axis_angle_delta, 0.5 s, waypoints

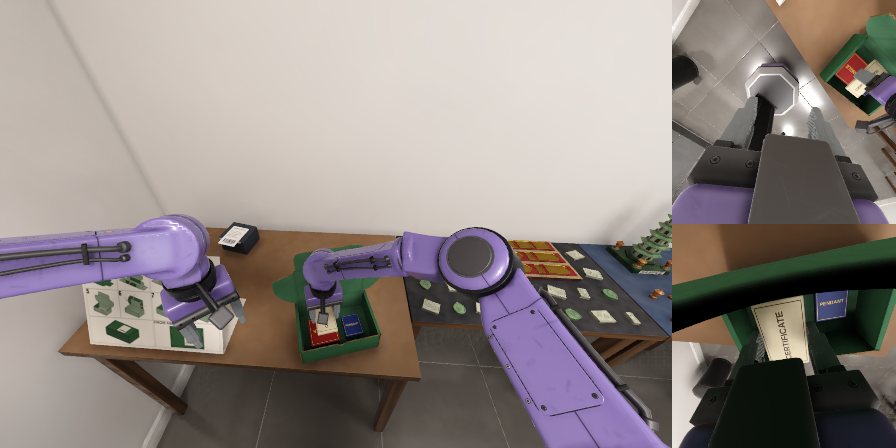R 524 9 113, 0 0 -100, 17 -98 0, 56. L 380 201 332, 0 0 -100, 56 -83 0, 68. Base. Camera 136 -4 766, 78 -4 -63, -5 -100 0

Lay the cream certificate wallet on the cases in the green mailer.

right position: 0.1 0.6 -3.7; rotation: -0.65 -0.57 -0.50 0.1; gripper: 5.2
left rotation: 0.37 0.74 -0.56 0.2
base: 0.0 0.0 0.0
